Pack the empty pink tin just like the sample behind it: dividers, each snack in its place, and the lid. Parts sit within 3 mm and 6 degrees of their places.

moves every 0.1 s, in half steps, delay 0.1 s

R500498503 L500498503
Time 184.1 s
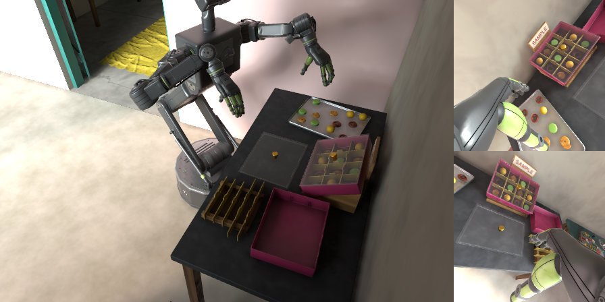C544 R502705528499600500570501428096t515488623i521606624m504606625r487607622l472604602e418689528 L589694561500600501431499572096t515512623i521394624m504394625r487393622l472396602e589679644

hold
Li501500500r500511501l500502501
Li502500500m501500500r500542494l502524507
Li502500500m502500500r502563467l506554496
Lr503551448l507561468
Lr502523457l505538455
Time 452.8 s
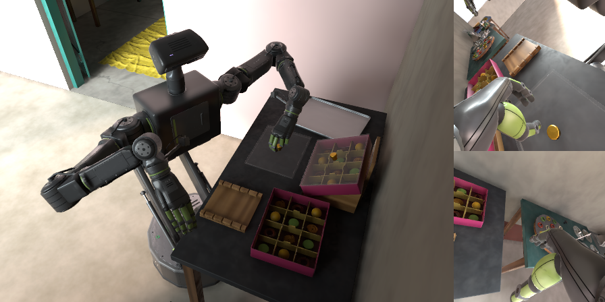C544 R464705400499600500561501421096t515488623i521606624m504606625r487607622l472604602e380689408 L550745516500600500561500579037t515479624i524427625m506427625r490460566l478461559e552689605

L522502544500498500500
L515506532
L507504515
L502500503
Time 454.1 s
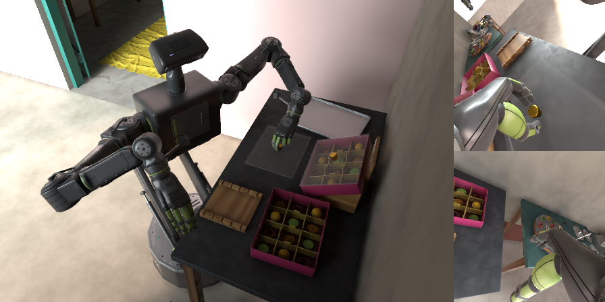C544 R464705400499600500561501421096t515488623i521606624m504606625r487607622l472604602e380689408 L554755525500600500561500579037t515479624i524427625m506427625r490460566l478461559e547687609

L500512500t500499500i500501500m500501500
L500504500t500494499i500502500m500502500r500500499
Lt501487497i499506499m500505498r500500497l501500498
Lt502479494i499510498m500510497
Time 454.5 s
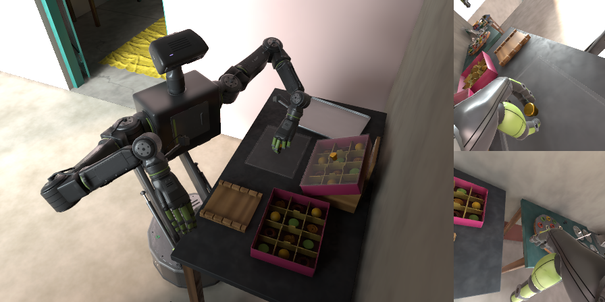C544 R464705400499600500561501421096t515488623i521606624m504606625r487607622l472604602e380689408 L554757525500600500561500579028t515474624i524431625m506431625r490460566l478461559e548687609

Lt501484496r500500497l501499497
Lt501488496i499507498r500500497
Lt501488496i499508498m500504499l501500498
Lt501486495i499510497m500506498r500500497l500500498
Ll500500498
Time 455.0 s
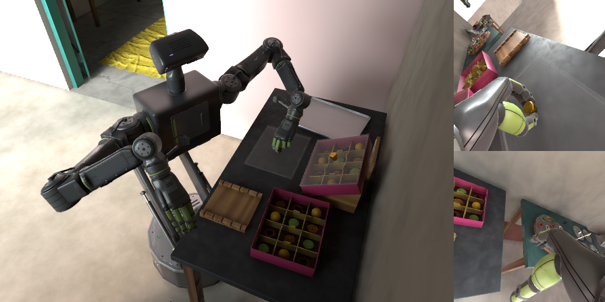C544 R464705400499600500561501421096t515488623i521606624m504606625r487607622l472604602e380689408 L554758525500600500561500579012t516464622i523436624m506438623r490460560l479460555e548687609

Lt501485495i499511497m500506498r500499497l500500498
Lr500499497l500499498
Lm500505499l500499498
hold
L497496500t501484494i498511497m500506498r500499499l500499498
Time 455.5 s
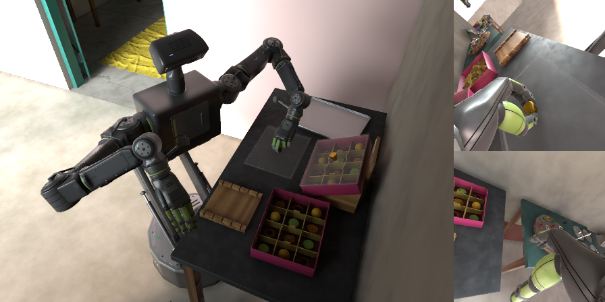C544 R464705400499600500561501421096t515488623i521606624m504606625r487607622l472604602e380689408 L554758525500600500561500579011t516464622i524436624m506439623r490459557l478459552e548687609

L497482500
L499462498
L498438491i498512497r499499499
L497420480
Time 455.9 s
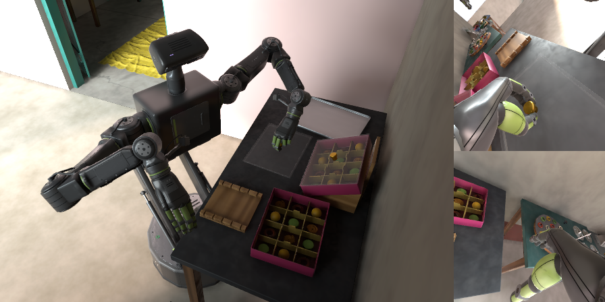C544 R464705400499600500561501421096t515488623i521606624m504606625r487607622l472604602e380689408 L554752525500600500561500579011t516464622i524436625m506439624r490458556l478458551e546686609

L496418455500496500500
L491424431500494500500
L491434413502494499500
L490444406500494500500
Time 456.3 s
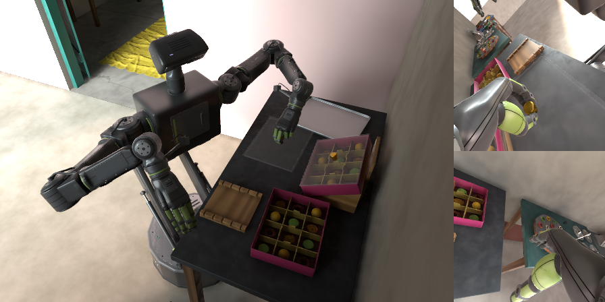C544 R464705400499600500561501421096t515488623i521606624m504606625r487607622l472604602e380689408 L552735514500600500559500581011t515464622i524436625m506439624r490458556l478458550e556691601

L489452402500494500500
L490456399499494498500
L490462399500494497500e560526385
L490470396t503484494r500499500e547518375
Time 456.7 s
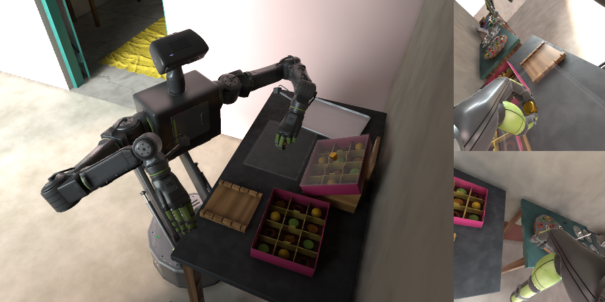C544 R464705400499600500561501421096t515488623i521606624m504606625r487607622l472604602e380689408 L551726491501600500555499584011t515464622i524436625m506439624r490458556l478458550e572699577

L491474395500500497500e535516373
L493480397499504498500e522510379
L494484395499508498500e511500385
L494486395498508497500
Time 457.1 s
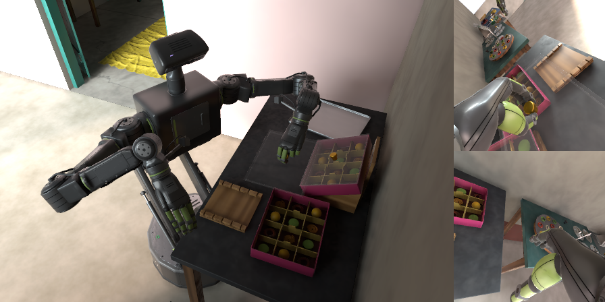C544 R464705400499600500561501421096t515488623i521606624m504606625r487607622l472604602e380689408 L550721468502600501556498583011t516464622i524436625m506439624r490457556l478458550e577701549

L494490395499510496500
L497496396500510497500
L501500395498510497500
L504510398
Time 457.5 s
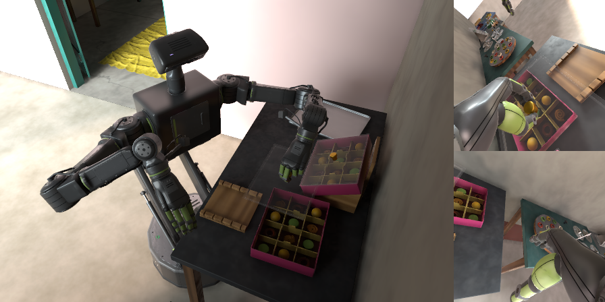C544 R464705400499600500561501421096t515488623i521606624m504606625r487607622l472604602e379688408 L550720447504600502561496579011t516464622i524436625m506439624r490457556l478458550e576700531

L509530407499498498500
L514550421498492497500
L516564449498486497500e485520468
L516564475499484498500e495524494
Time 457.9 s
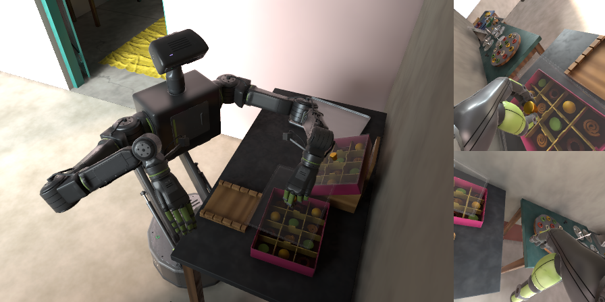C544 R464705399499600501561501421096t515488623i521606624m504606625r487607622l472604602e379689408 L552729424506600502559495580011t516464622i524436625m506439624r490457556l478458550e569702511

L511550491497490500500e500522503
L504532499497496500500
L501516504
hold
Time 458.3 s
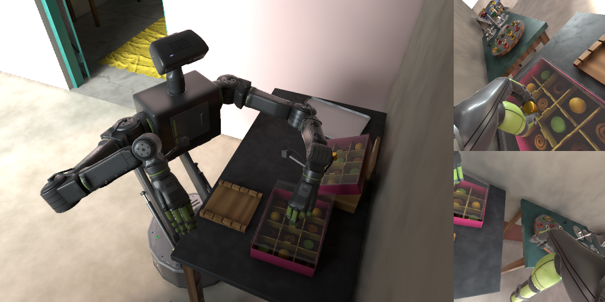C544 R464705400499600500561501421096t515488623i521606624m504606625r487607622l472604602e380689408 L554738421506600502554495584011t516464622i524436625m506439624r490457556l478458550e569706512

hold
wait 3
L501494504
hold
L501496504
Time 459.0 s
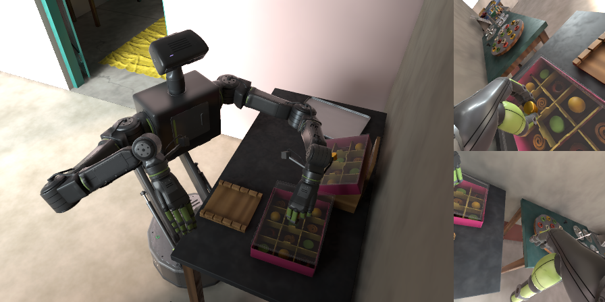C544 R464705400499600501561501421096t515488623i521606624m504606625r487607622l472604602e380689408 L554739422506600501554496584011t516464622i524436625m506439624r490457556l478458550e569706513

hold
hold
L502500503500498503500
L504504505498494504500
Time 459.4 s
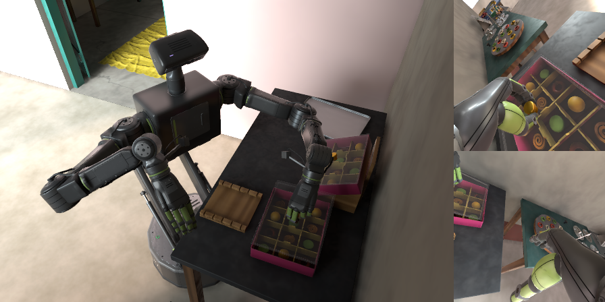C544 R464705400499600501561501421096t515488623i521606624m504606625r487607622l472604602e380689408 L554740422505600501553496584011t516464622i524436625m506439624r490457556l478458550e569706513

L505506503498494504500
L504506502498496504500
L501508504
L500508503
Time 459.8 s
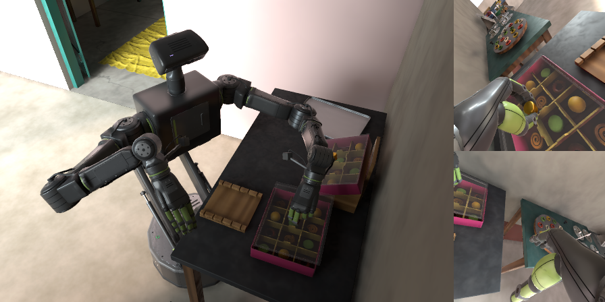C544 R464705400499600501561501421096t515488623i521606624m504606625r487607622l472604602e380689408 L555741422503600500551498586011t516464622i524436625m506439624r490457556l478458550e569708514

L496506501
L493504501
L492502499
L490498497
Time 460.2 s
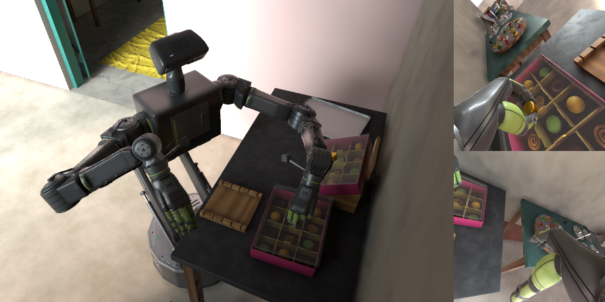C544 R464705400499600501561501421096t515488623i521606624m504606625r487607622l472604602e380689408 L554744422503600500551498586011t516464622i524436625m506439624r490457556l478458550e569709514

L490496497
L492496499
L494496502
hold
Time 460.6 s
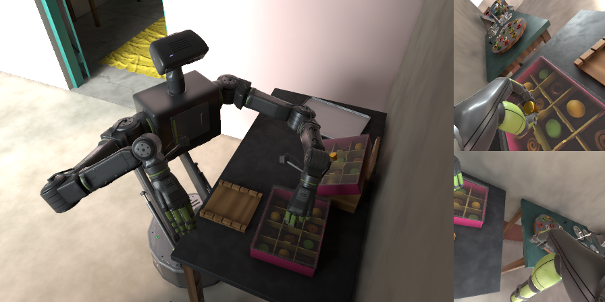C544 R464705400499600501561501421096t515488623i521606624m504606625r487607622l472604602e380689408 L552744421503600501551498586011t516464622i524436625m506440624r490457556l478458550e569709513

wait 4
L497498502
hold
hold
hold
L498496501
hold
hold
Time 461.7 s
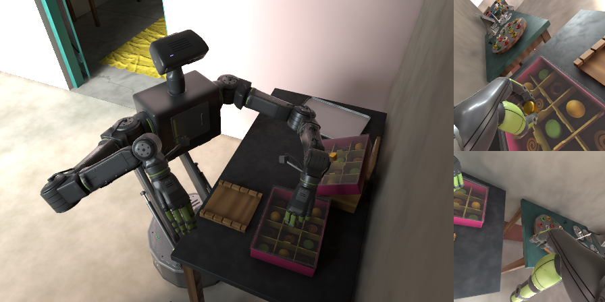C544 R464705400499600500561501421096t515488623i521606624m504606625r487607622l472604602e380689408 L552744421503600501551498586011t516464622i524436625m506440623r490457556l478458550e569709513

L498500501498500504500t503484494i498513496
L501504502498500507500
L501506502498500507500
L501506502498500507500
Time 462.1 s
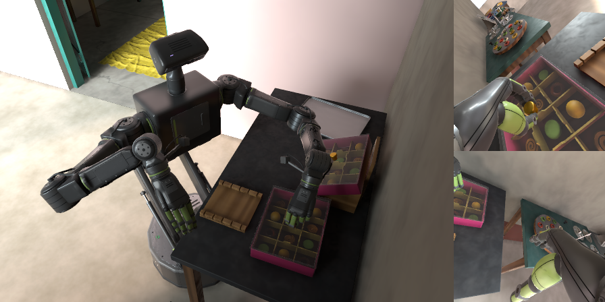C544 R464705400499600500561501421096t515488623i521606624m504606625r487607622l472604602e380689408 L553745421499600500551501586011t516464622i524437625m506440623r490457556l478458550e569711514

L500506503
L500504503498500504500
L500504503
hold
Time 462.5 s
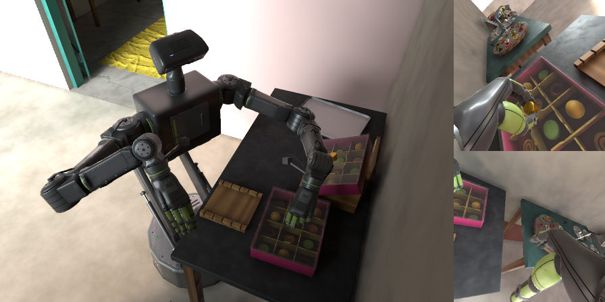C544 R464705400499600500561501421096t515488623i521606624m504606625r487607622l472604602e380689408 L553746421496600498551504586011t516464623i524437625m506440623r490457556l478458550e569712515

hold
L498496501
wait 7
Li498512496m500505498
L500498503t501492497i499506498m500502499
L500500503t500501500i500499500m500499500
Lt500502500i500498500m500498500
Lt500504500i500496500m500496500
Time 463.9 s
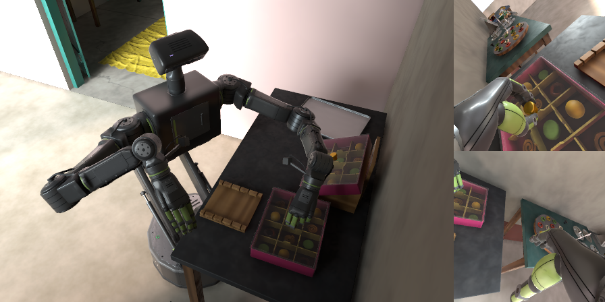C544 R464705400499600500561501421096t515488623i521606624m504606625r487607622l472604602e380689408 L553746421496600498551504586014t516466623i524435625m506438624r490457556l478458550e569712515

Lt500511501i500491500m500490500r500502502l500501502
Lt499514501i500490500m500488501r500503504l500501503
Lt499515501i500494500m500492501r500502507l501502506
Lt499513501i500499500m500498501l501501503
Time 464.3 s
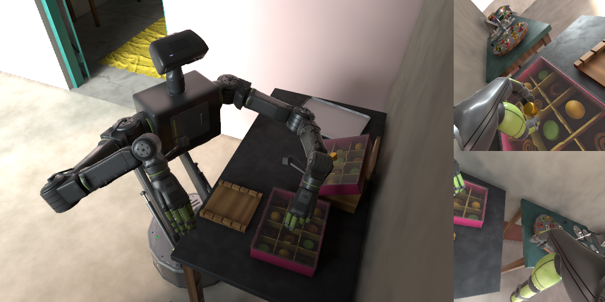C544 R464705400499600501561501421096t515488623i521606624m504606625r487607622l472604602e380689408 L553746421496600498551503586036t516477623i524426625m506427624r490460560l478460554e569712514

Lt499510502m500500501r500500503
Li500501500r500500502l500500502
Lt499504501i500501500r500500502
Lr500500502
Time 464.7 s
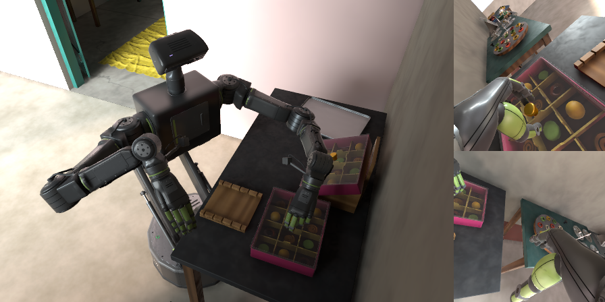C544 R464705400499600501561501421096t515488623i521606624m504606625r487607622l472604602e380689408 L552746421496600498551503586042t515484625i524427625m506427625r490460564l478460557e569712514

Lt499501500r500500502l500500502
hold
Lt499500501l501500501
Lt499499501
Lt499498500l501501501
L501508502
L501514502t499498499
L500520503t499497500
L500526503t499496500
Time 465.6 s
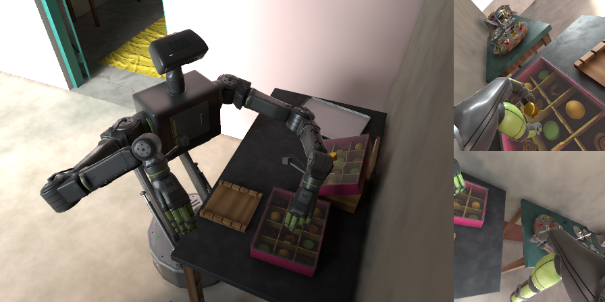C544 R464705400499600500561501421096t515488623i521606624m504606625r487607622l472604602e380689408 L553746421496600499551503586041t515483625i524427625m506427625r490460566l479461560e569712514

L500530503500500500500t500495500
L501534502
L501538502t500494500
L500540503t500493500
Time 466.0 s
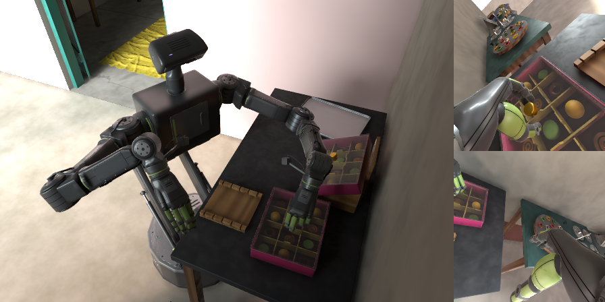C544 R464704400499600500561501421096t515488623i521606624m504606625r487607622l472604602e380689408 L553747421497600499550502586041t515483625i524427625m506427625r490460566l479461560e568712514

L500542503
Lt500492500
hold
Lt501491500
L503502498500500500500t501493500i500498501m500498500
